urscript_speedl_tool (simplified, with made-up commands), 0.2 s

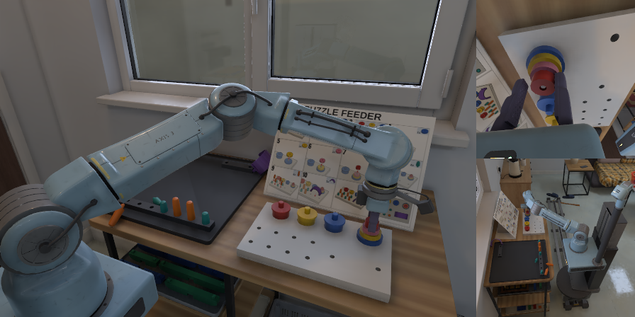R 294 456 564, 0 100 0, -36 0 -93, 39. Base. Camera 532, -1 44 90, 100 3 0

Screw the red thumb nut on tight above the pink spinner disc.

speedl(in_tool([0.028, 0.007, 0.000, 0.02, 0.03, -1.62]), a=5)
rq_move(116)
set_base([0.000, 0.000, 0.00])
